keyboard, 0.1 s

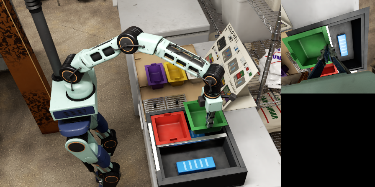R 203 1108 872, 1 100 -1, 13 -1 -99, 3. Base. Camera 1316, -6 72 70, 100 9 0

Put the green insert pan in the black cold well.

> d1 f11 w1 x3
